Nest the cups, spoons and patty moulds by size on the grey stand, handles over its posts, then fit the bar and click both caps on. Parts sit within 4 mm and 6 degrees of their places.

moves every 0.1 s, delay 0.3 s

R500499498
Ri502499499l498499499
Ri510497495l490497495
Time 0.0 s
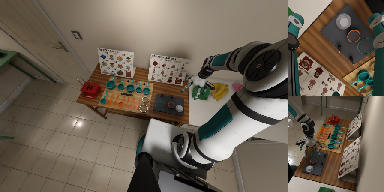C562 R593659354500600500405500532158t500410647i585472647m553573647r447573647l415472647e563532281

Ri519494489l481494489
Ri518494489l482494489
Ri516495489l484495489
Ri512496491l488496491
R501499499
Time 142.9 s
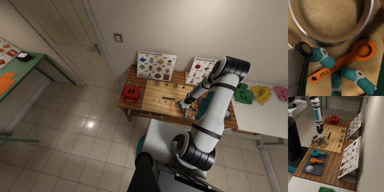C562 R597737344500600500402500519016t500484631i606466634m509514632r491513632l394465635e586575321

R501496499
R501491499l505502503
R503483499i496501503l505502503
R507477499i497501502r500498499l505502503
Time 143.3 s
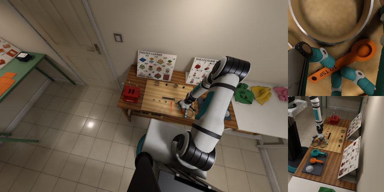C562 R597737344500600500402500519016t500484631i601467638m509513632r491513632l399467639e586575321

R519473500
R531474501499500499500
R542478501
R549482501500500499500
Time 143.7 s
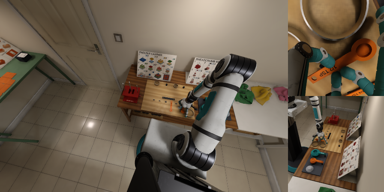C562 R598731344500600500402500519016t500484632i595469642m509513632r491513632l404469642e586570318

R552484502500500499500
R551485502
R551486502500500499500
R551486502500500498500
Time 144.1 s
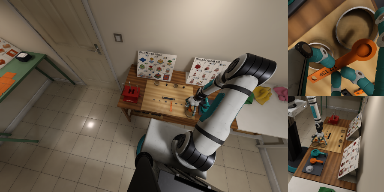C562 R615721345501600500402501519016t500483632i594469642m509513632r491513632l406470643e592565311

R551485502
R552485502
R552485502500500498500
R551486502
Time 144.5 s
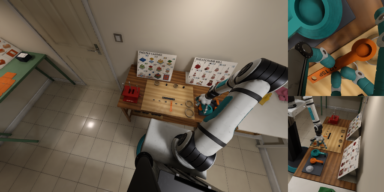C562 R637715346502600500402502519016t500483632i594469642m509513632r491513632l406470643e600566306

R551486502
R551489501499500499500
R550495502499500498500
R545503502500500498500
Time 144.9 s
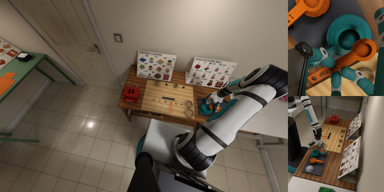C562 R659709347504600500402504519016t500483632i594469642m509513632r491513632l406470643e607570302

R532512501
R520519500
R508519500500500498500
R501514500
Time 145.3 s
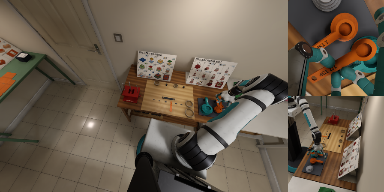C562 R681707348505600499402505519016t500483632i594469642m509513632r491513632l406470643e615580300

R499506500i499500501m500498499l501500500
hold
hold
hold
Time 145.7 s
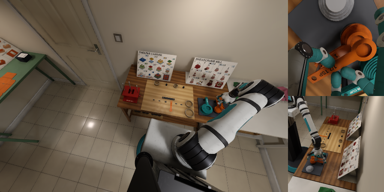C562 R686715348506600498402507519016t500483632i594469642m509513632r491513632l406470643e618589301

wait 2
R498498499
R497498499
hold
R499499500
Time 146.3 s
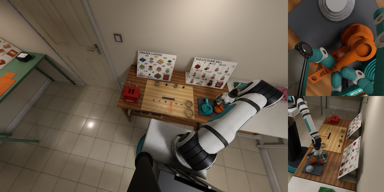C562 R686716348507600499402507519016t500483632i593470643m509513631r491513632l407470643e618589301

hold
hold
R499500500
R499502500500501500500
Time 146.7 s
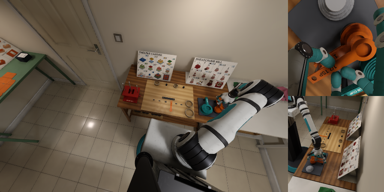C562 R686715348507600499402507519016t500483632i593470643m509513631r491513632l407470643e618589301

R498504500
R499505499
R499506499
R499507499
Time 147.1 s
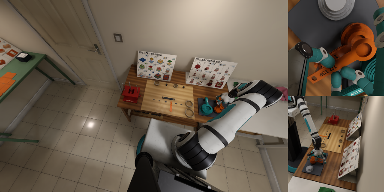C562 R686716348507600498402507520016t500483632i593470643m509513631r491513632l407470643e618589301

R499508499
R499508499
R499508499
R499506500
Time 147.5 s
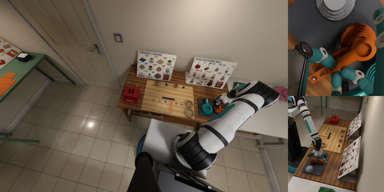C562 R686720348507600498402507520016t500483632i593470643m509513631r491513632l407470643e619592302

R499504500
R499503499t500503498r499498499
R499502499
R499502499500499500500
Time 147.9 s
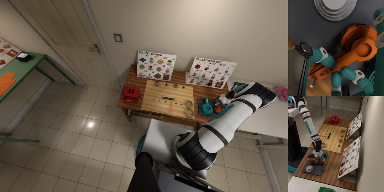C562 R686723348507600498402507520016t500483632i593470643m509513631r491512631l407470643e619594302

hold
hold
hold
hold
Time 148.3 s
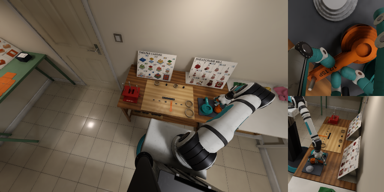C562 R686725348507600498402507519016t500483632i593470643m509513631r491512631l407470643e620596302

Rt500501499m500499500r500499500
Rt500500501m500499500r500499500
Rt500499500m500501500r500501500
Rm501501500r499501500
Rt500498500m501502500r499502500
Rt500497500i506498497m502503500r497503500l494498497
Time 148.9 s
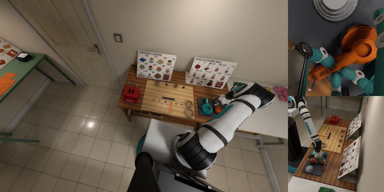C562 R686725348507600498402507519016t500483632i593470643m509513632r491512632l407470643e620596302

Rt500496501i512496492m503504501r497504501l488496492
Ri514496490r497504501l486495490
Rt500498500i512496491l489497492
Ri508497493l491497493
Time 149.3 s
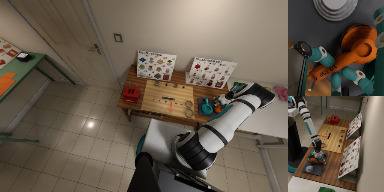C562 R686725348507600498402507519020t500481632i595469643m510514631r490514632l406469642e620596302

Rt500499500i505498496m501501500l495499496
Ri503499497l496499497
R500496499
R500492499
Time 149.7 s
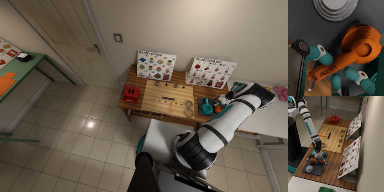C562 R686725348507600498402507519028t500478633i610464632m513517632r487518632l391465632e620596302

R495486499
R487482500
R475484500501500500500
R462491500501500501500
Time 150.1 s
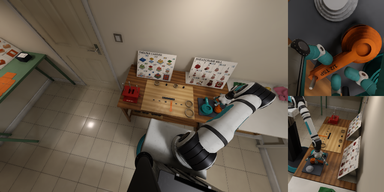C562 R686723348507600498402507519029t500478633i613463629m513518632r487518633l387463629e619595302

R453498500500500501500
R447502500
R445504500500500501500
R444504500
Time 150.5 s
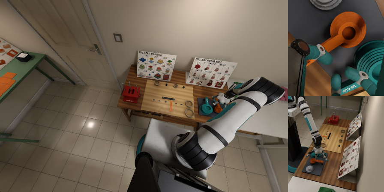C562 R676718348506600499402506519029t500478633i613463629m513518632r487518633l387464629e615584302

R445504500500500502500
R445504500
R445504500
R445504500500500501500
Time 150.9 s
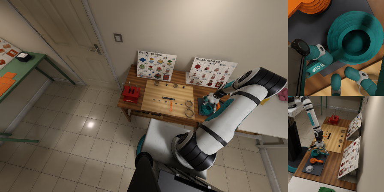C562 R653720349506600499402506519029t500478633i613463629m513518632r487518633l387464629e607575306

R445504500
R445504500501500502500
R445504500
R446504500
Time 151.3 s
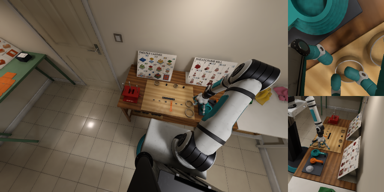C562 R630722349504600499402505519029t500478633i613463629m513518632r487518633l387464629e597570311

R445505499500500502500
R445505499
R447504500
R449504500
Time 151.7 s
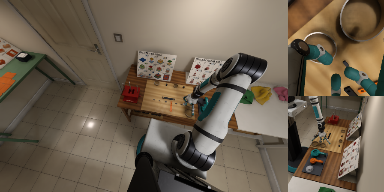C562 R606724350503600500402503519029t500478633i613463629m513518632r487518633l387464629e586567316

R455504499500500502500
R463505499
R474506499
R484507499
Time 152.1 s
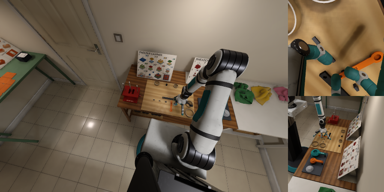C562 R583726351502600500402502519029t500478633i613463629m513518632r487518633l387464629e573566321

R493506499501500501500
hold
hold
hold
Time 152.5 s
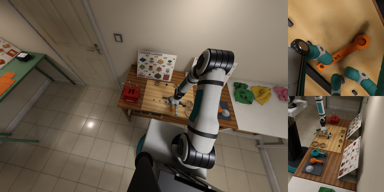C562 R571729351501600499402501519029t500478633i613463629m513518632r487518633l387464629e566568324

R500499499
hold
hold
R502500498
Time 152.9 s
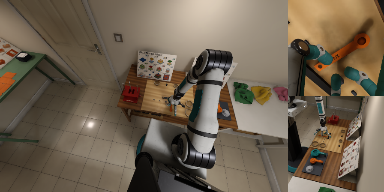C562 R570730351500600500402500520029t500478633i613463629m513518632r487518633l387464629e566568324

hold
hold
R500499499
hold
hold
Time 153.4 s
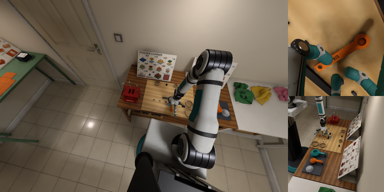C562 R571730351500600500402500520029t500478633i613463629m513518632r487518633l387464629e566569324

R501504499
R500509499
R500510499
R500509499
R501508499
R501507499
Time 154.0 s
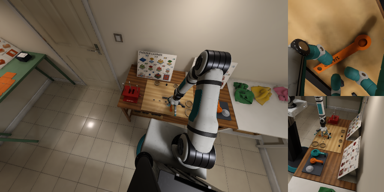C562 R571732351500600500402500520029t500478633i613463629m513518632r487518633l387464629e566570326

R501505499500500500500
R500504499
hold
hold
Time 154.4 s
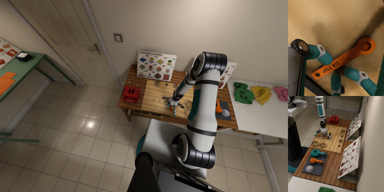C562 R571736351500600500402500519029t500478633i613463629m513518632r487518633l387464629e566574327

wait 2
Rt500502500m499499500r501499500
Rt500505500m497496500r503496500
Rt500505500
Rt500505500m497496500r503496500
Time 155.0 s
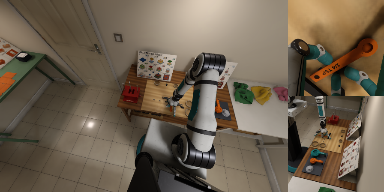C562 R570737351500600500402500519029t500478633i613463629m513518632r487518633l387464629e566575328

Rt500501499m499499499r501499499
Rt500503498i496501504m498498498r502497498l502501502
Rt500503498i494502505m498498498l506502505
Ri494502505l507502506
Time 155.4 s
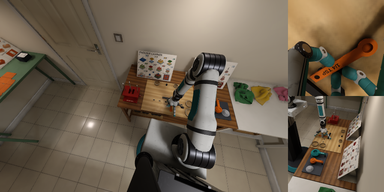C562 R570737351500600500402500519019t500483633i613463629m511515633r490514633l387464629e566575328

Ri494502505m499498499l506502505
Ri494502505l506502505
Ri494502505l506502505
Ri494502504
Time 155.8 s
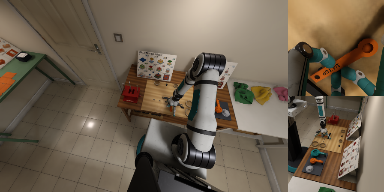C562 R570737351500600500402500519017t500484632i608465634m509514632r491513632l392465634e566575328

Rl502500501
R501496499
R502491499i496502503
R506485498t500503498i495502503l498499498
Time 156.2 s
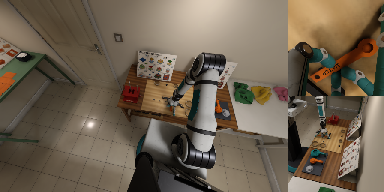C562 R570737351500600500402500519016t500484632i602467638m509513632r491513632l398467638e566575328

R512480499
R524481499
R536484499i498501501
R546488499499500499500
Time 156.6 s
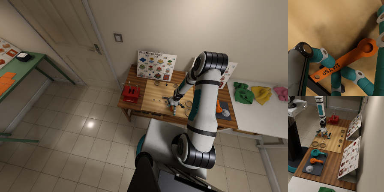C562 R571733350500600500402500520016t500484632i597468641m509513632r491513632l403468642e567572326

R550490499
R551491499500500499500
R551491499
R552491499500500498500
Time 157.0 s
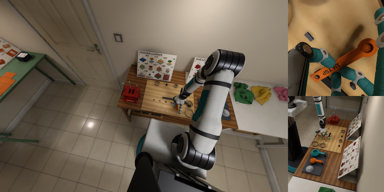C562 R585727351501600500402501519016t500484632i594470643m509513632r491513632l403468642e575567321

R551491498
R551491499
R551491499500500499500
R551491499
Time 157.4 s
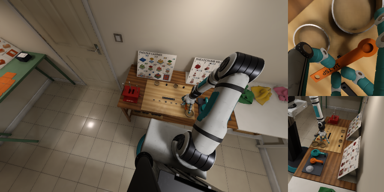C562 R607723350502600500402502519016t500484632i594470643m509513632r491513632l403468642e587567315

R551491499500500498500
R551491499
R550491499
R550491499499500499500
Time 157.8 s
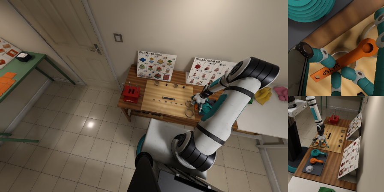C562 R629720350502600500402502519016t500484632i594470643m509513632r491513632l403468642e597568310

R551491499
R550491499500500498500
R550491499
R548492499
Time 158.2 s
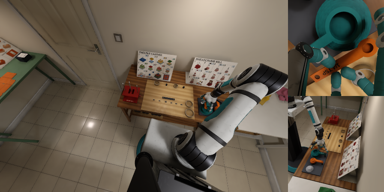C562 R651716350504600499402504519016t500484632i594470643m509513632r491513632l403468642e605573306

R545494499500500499500
R538498499500500498500
R530502499
R517506499
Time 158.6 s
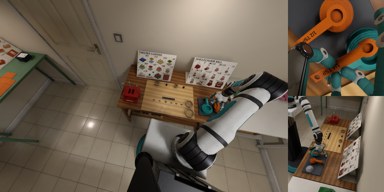C562 R673713350505600499402505519016t500484632i594470643m509513632r491513632l403468642e613580303

R507508499
R501505500
hold
hold
